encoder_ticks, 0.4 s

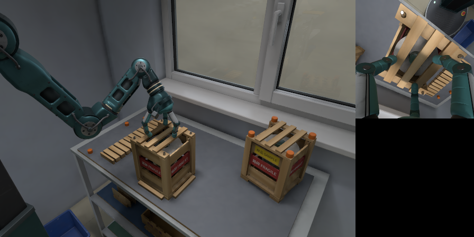R joints 35 20 110 -40 -107 -131, 370 -287 260, 0 -2 -100, 23 97 -2, 88, tips 0 -53 153, 45 26 153, -45 26 152. Torso joints 823. Base. Camera -281 -651 775, 77 36 -53, 40 -92 -4
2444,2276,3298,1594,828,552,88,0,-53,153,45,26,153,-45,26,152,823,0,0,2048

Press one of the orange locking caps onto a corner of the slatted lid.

2292,2330,3299,1617,814,428,59,0,-40,153,29,17,153,-30,17,153,823,0,0,2048
